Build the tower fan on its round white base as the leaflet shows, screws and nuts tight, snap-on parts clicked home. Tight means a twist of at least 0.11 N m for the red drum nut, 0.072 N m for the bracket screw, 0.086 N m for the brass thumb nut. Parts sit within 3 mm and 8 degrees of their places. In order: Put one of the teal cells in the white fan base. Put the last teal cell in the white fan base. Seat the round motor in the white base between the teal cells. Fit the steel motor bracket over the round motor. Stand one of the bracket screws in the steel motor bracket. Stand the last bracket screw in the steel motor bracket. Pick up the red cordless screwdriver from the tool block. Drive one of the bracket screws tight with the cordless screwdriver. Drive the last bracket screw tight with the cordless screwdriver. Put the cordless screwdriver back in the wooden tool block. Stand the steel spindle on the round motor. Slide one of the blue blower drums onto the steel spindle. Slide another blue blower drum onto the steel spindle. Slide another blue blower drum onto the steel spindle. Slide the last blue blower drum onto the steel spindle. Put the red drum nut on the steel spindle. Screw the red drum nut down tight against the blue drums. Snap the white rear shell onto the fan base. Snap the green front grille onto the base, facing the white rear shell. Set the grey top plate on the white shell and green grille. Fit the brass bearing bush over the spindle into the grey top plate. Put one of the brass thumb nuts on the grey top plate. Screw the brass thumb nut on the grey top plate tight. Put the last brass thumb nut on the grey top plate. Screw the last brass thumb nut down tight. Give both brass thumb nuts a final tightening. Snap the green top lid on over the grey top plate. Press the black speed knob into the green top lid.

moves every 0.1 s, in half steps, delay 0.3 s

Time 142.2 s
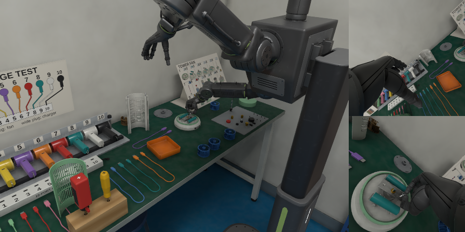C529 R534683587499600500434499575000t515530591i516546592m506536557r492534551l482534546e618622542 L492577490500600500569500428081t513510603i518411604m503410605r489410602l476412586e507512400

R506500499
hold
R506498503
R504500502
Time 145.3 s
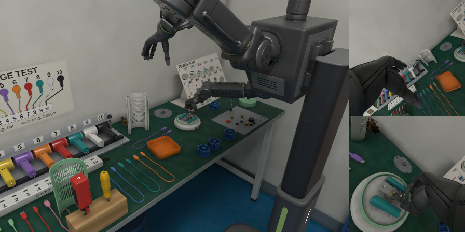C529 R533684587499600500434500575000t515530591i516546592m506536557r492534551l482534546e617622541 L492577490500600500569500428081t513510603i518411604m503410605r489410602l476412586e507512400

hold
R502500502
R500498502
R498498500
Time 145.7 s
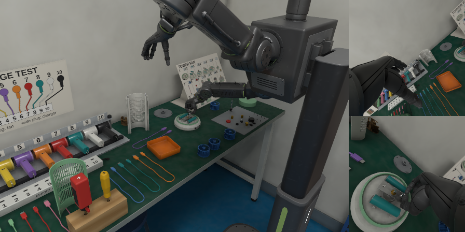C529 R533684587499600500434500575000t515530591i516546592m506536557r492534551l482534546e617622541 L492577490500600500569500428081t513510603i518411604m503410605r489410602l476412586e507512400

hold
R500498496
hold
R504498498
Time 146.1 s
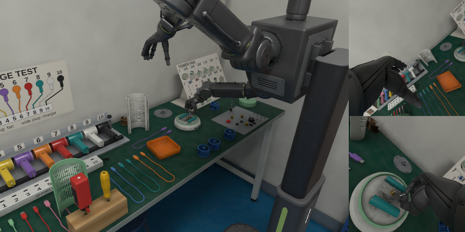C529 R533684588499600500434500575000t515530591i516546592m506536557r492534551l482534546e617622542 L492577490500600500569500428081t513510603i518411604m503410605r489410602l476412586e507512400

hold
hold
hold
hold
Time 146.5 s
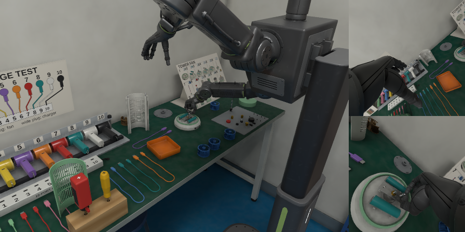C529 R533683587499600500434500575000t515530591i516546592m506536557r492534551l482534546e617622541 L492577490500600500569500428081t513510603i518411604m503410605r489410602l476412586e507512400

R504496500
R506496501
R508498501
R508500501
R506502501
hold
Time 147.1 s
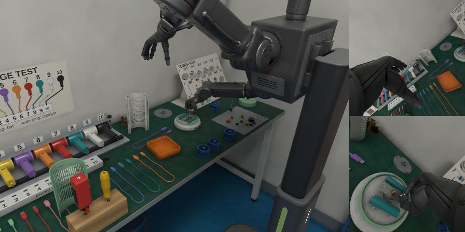C529 R533683587499600500434500575000t515530591i516546592m506536557r492534551l482534546e617622541 L492577490500600500569500428081t513510603i518411604m503410605r489410602l476412586e507512400

R504502498
hold
R504502498
R502504500
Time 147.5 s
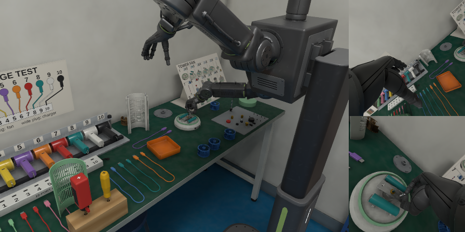C529 R534684588499600500434500575000t515530591i516546592m506536557r492534551l482534546e617622542 L492577490500600500569500428081t513510603i518411604m503410605r489410602l476412586e507512400

R502498500
hold
hold
hold
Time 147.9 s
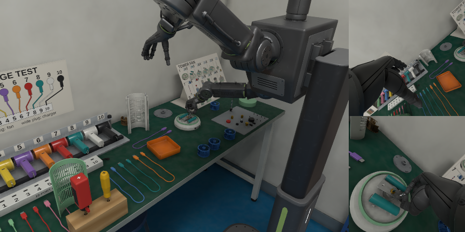C529 R534684587499600500434499575000t515530591i516546591m506536557r492534551l482534546e618622541 L492577490500600500569500428081t513510603i518411604m503410605r489410602l476412586e507512400

hold
hold
hold
R504500498
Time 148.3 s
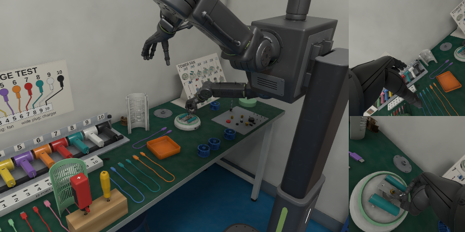C529 R534684588499600500434500575000t515530591i516546591m506536557r492534551l482534546e617622541 L492577490500600500569500428081t513510603i518411604m503410605r489410602l476412586e507512400

hold
R506500499
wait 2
R504502500
hold
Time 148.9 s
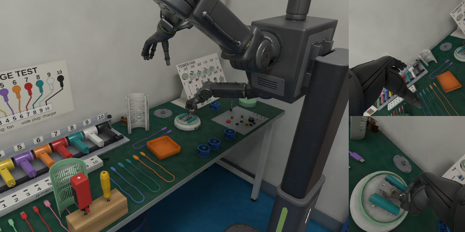C529 R534684587499600500434499575000t515530591i516546591m506536557r492534551l482534546e618622541 L492577490500600500569500428081t513510603i518411604m503410605r489410602l476412586e507512400

hold
R502500502i500498500
R500500502
R498500500t501504498
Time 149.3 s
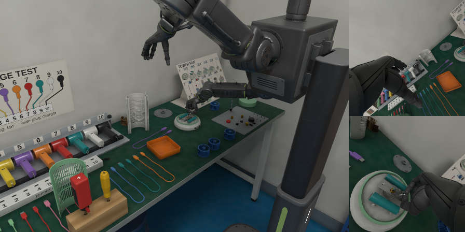C529 R534684587499600500434499575000t515530591i516546591m506536557r492534551l482534546e618622541 L492577490500600500569500428081t513510603i518411604m503410605r489410602l476412586e507512400

Ri500497499
R500500496m500501499l500500499
R502500496r499501499
R504500496
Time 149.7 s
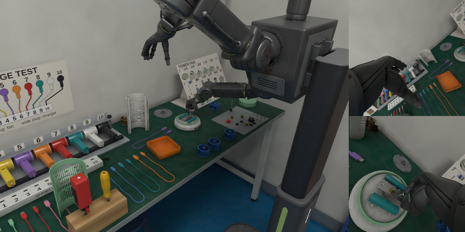C529 R534684588499600500434499575000t515530591i516546592m506536557r492534551l482534546e618622542 L492577490500600500569500428081t513510603i518411604m503410605r489410602l476412586e507512400

R506500497
R506498499
R504498500t500502499
R502498502
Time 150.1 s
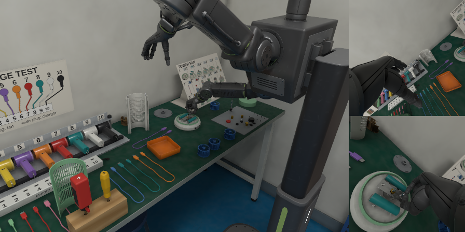C529 R534684587499600500434500575000t515530590i515546592m506537556r491535550l482534545e618622541 L492577490500600500569500428081t513510603i518411604m503410605r489410602l476412586e507512400

Rm500500501
Rr500499501
hold
hold
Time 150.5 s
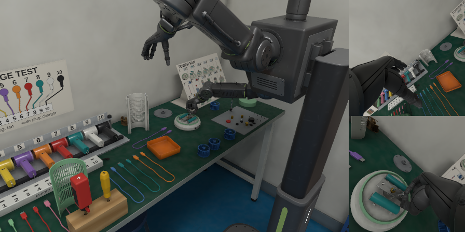C529 R534684587499600500434500575000t515531590i515546592m506537556r491535550l482534545e618622541 L492577490500600500569500428081t513510603i518411604m503410605r489410602l476412586e507512400

R502500500
hold
R502502500
hold
R502502498
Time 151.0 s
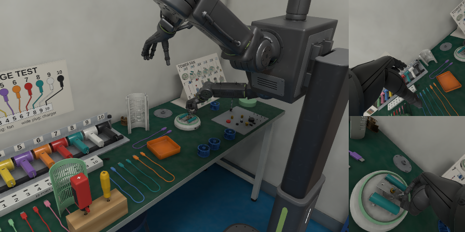C529 R534684587499600500434500575000t515530590i515546592m506537557r491534551l482534545e618622541 L492577490500600500569500428081t513510603i518411604m503410605r489410602l476412586e507512400

R502502498i501497499l501500501
hold
R502502500t499502500
Rt500502500i500498499
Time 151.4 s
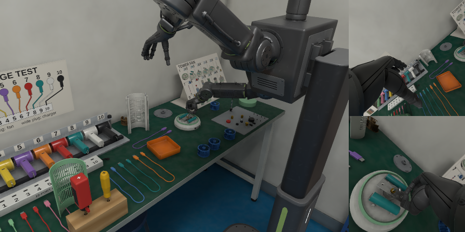C529 R534684587499600500434499575000t515532589i516543591m506537557r491534551l482534545e618622541 L492577490500600500569500428081t513510603i518411604m503410605r489410602l476412586e507512400

Rt500503500
Rt500503499i500497498m500500499r500501499l500500499
R502496500
R502482504t500499499i500501499m500499501r500500501l500500501
R497470512t500494500i499508500m500499503r500499503l500500502
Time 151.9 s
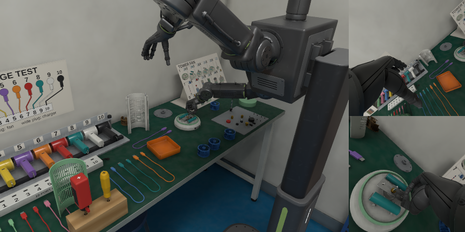C529 R534685587499600500434500575000t515533590i516542591m506537557r491534551l482534546e617622541 L492577490500600500569500428081t513510603i518411604m503410605r489410602l476412586e507512400

R486470533t500491502i499512501m500501503l500500503
R473478555t500492501i499511501m500501503r500499503
R465488574m500500502r500500502
R460498582m500499503r500500502l500500501
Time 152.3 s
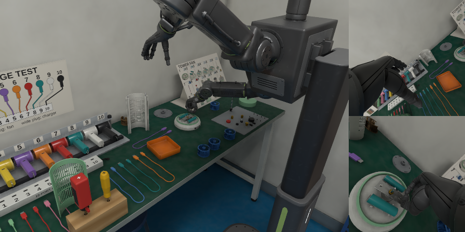C529 R534682589499600500434500575000t515530590i516547591m506536558r491534552l482534547e618622542 L492577490500600500569500428081t513510603i518411604m503410605r489410602l476412586e507512400

R465508572
R473518559
R483520538
R494514519
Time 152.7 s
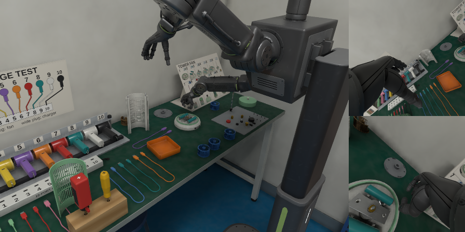C529 R528681600499600499434500575010t515524590i515555592m506537562r491534555l482534549e608615547 L492577491500600500569500428081t513510603i518411604m503410605r489410602l476412586e507512400

hold
hold
hold
R504496498
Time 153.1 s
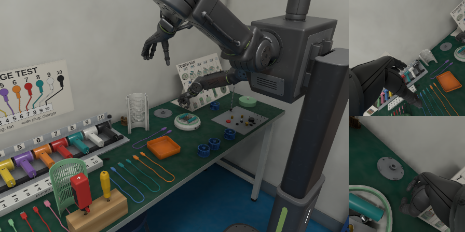C529 R524684607499600499434500575010t515524590i515556592m506536563r491534555l482534549e593603551 L492577490500600500569500428081t513510603i518411604m503410605r489410602l476412586e507512400

hold
hold
hold
R519490496500486500500
R533484492500472500500
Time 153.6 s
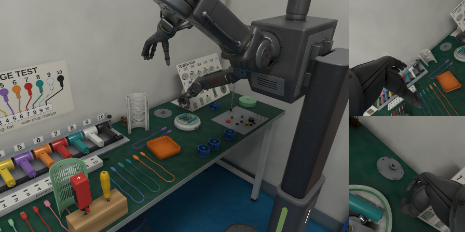C529 R524684607499600500434499575010t515524590i515556592m506536563r491534555l482534549e591601551 L492577490500600500569500428081t513510603i518411604m503410605r489410602l476412586e507512400

R550478488500460500500
R560472483500448500500
R569468480500438502500
R573466478500430502500e612514537
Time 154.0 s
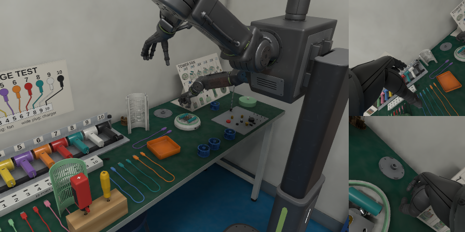C529 R527683607500600500428500570010t515524590i515556592m506536563r491534555l482534549e597606551 L492577490500600500569500428081t513510603i518411604m503410605r489410602l476412586e507512400

R575466477500428502500
R577466475498426500500
R577466477498426500500
R577464477498426500500
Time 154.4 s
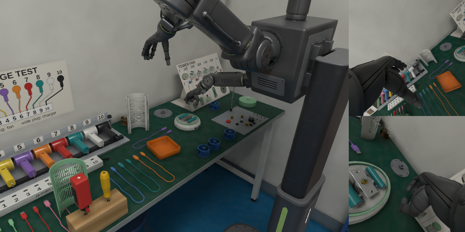C529 R537678604500600501409499542010t515524590i515556592m506536563r491534555l482534549e616613554 L492577490500600500569500428081t513510603i518411604m503410605r489410602l476412586e507512400

R577464479498426502500
R577464479498426502500
R575464481498428500500
R575464479498428500500
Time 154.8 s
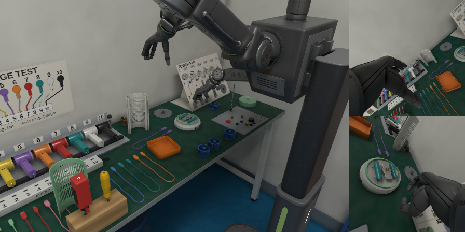C529 R549673600500600501400500503010t515524590i515556592m506536563r491534556l482534549e631612560 L492577491500600500569500428081t513510603i518411604m503410605r489410602l476412586e507512400

R573466480498430500500
R554474484498448500500
R533484492498468500500
hold
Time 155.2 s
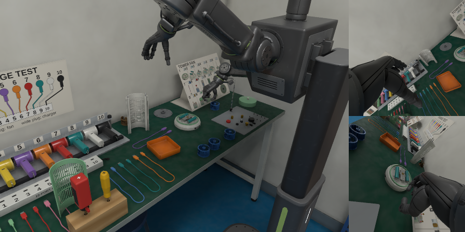C529 R561668597500600501407500464010t515524590i515556592m506536563r491534556l482534549e639609564 L492577491500600500569500428081t513510603i518411604m503410605r489410602l476412586e507512400

hold
hold
hold
B501500504
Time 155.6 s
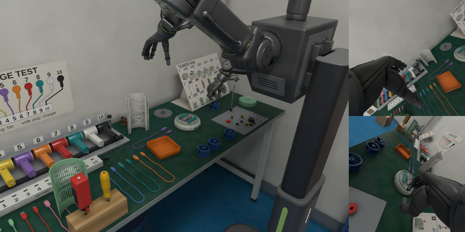C529 R567665596500600500415500447010t515524590i515556592m506536563r491534556l482534549e642606565 L493577491500600500569500428081t513510603i518411604m503410605r489410602l476412586e507512400

B504500516
B508499534
B512499549
B515499557
